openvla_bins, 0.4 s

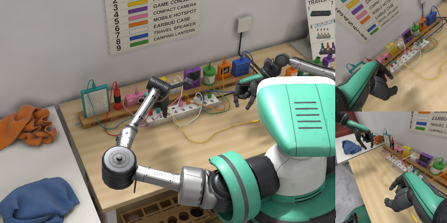R 284 -24 1756, -22 97 8, -85 -23 48, 14, tips 15 26 124, 15 67 125, 7 44 74, -10 40 66, -21 39 60. L -15 -1 1688, 13 75 65, 25 61 -75, 11, tips 15 -28 124, 15 -66 125, 6 -43 75, -10 -40 66, -21 -39 60. Base. Camera 1324, 1 -74 -67

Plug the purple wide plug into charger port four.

152 135 132 140 208 157 36 128 128 128 128 128 128 128 128 128 128 128 128 128 128 128 142 126 122 125 167 126 31 128 128 128 128 128 128 128 128 128 128 128 128 128 128 128 128 128 128
